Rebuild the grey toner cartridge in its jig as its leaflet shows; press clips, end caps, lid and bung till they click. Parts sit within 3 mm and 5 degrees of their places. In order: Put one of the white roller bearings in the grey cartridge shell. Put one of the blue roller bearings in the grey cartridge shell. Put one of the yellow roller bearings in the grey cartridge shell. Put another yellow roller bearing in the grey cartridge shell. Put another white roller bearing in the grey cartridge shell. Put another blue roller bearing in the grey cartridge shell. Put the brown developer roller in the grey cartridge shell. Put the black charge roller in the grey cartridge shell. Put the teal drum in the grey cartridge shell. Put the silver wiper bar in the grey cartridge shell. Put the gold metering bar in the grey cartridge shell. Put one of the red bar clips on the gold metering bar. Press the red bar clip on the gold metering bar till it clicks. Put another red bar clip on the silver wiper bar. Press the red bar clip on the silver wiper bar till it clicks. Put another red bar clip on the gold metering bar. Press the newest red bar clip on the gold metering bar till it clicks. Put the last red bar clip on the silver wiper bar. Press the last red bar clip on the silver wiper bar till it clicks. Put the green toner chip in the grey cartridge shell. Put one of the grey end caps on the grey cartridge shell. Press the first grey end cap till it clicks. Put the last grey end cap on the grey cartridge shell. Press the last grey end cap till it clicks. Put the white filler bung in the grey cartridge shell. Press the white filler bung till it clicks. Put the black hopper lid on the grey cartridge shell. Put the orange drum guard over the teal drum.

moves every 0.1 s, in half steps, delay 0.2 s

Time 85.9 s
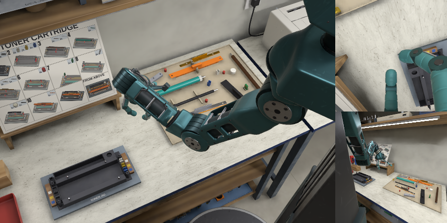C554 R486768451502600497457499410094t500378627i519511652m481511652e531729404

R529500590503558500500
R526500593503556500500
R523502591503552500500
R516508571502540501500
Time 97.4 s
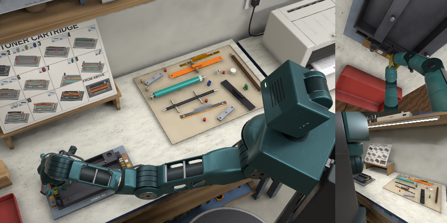C554 R415795387483598491549501413083t500378627i512507652m488507653e495764378

hold
hold
R500508503493506503500
R502514504488512506500
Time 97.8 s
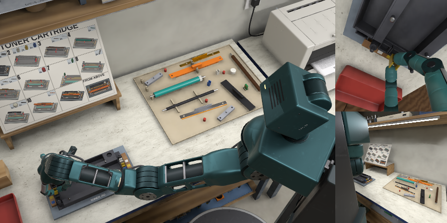C554 R415795387483598491549501413083t500378627i512507652m488507653e494765378

R502514504491510506500
R502508501
R503504500
R504502501
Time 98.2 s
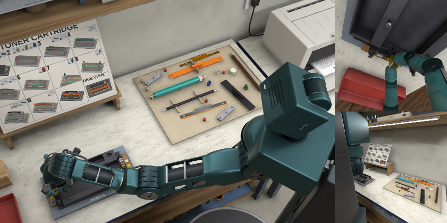C554 R415798388479597487544497410083t500378627i512507652m488507653e496767379

R504502501501500498500
R500504500504500495500
R494506498508500486500
R491508496511500478500
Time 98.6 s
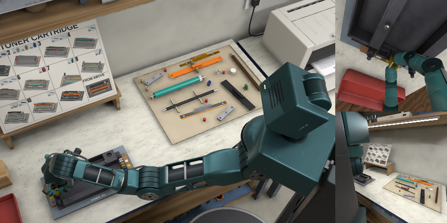C554 R416798388480597487543497410083t500378627i512507652m488507653e496768379

R491508496512500477500
R495508496511500481500
R497504498507500490500
Ri501501501m501500500
